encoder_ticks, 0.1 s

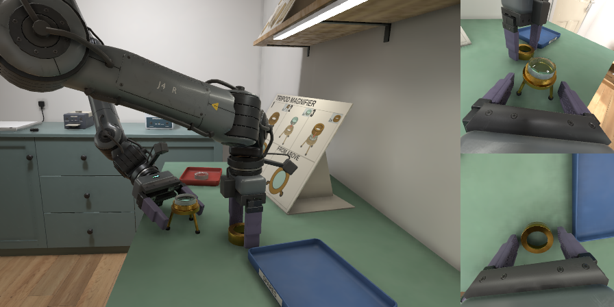R joints 13 9 -16 66 -41 -72 -124, 452 -186 19, 0 0 -100, -4 -100 0, 80. L joints 23 17 -99 62 24 10 -140, 347 -90 27, 44 -82 -38, -88 -47 0, 90. Torso joints 678. Base. Camera 218 -729 317, 34 91 -23, 94 -34 2
2194,2151,1863,2798,1583,1234,634,80,2309,2238,922,2758,2317,2162,455,90,678,0,0,2048

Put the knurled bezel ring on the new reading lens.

2194,2151,1864,2799,1582,1234,634,47,2309,2238,922,2759,2317,2162,455,54,678,0,0,2048
